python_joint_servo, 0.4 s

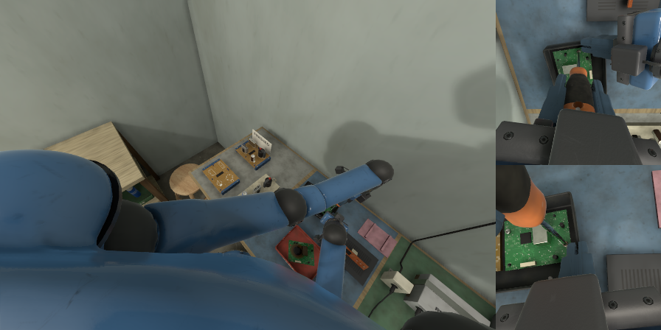R joints 3 -21 116 -17 -55 25, 445 -290 845, 62 -27 -73, -40 -92 0, 2. L joints -51 55 40 0 -96 -82, 478 -279 963, -1 1 -100, -73 68 1, 33. Torso joints 708. Base. Camera 98 22 1622, 54 17 -83, 30 -95 0
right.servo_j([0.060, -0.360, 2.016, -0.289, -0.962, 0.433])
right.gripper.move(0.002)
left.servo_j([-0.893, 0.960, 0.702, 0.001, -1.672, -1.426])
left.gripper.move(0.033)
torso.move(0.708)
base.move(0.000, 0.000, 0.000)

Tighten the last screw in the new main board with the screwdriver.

right.servo_j([0.061, -0.359, 2.016, -0.287, -0.964, 0.431])
right.gripper.move(0.000)
left.servo_j([-0.893, 0.978, 0.660, -0.002, -1.645, -2.314])
left.gripper.move(0.023)
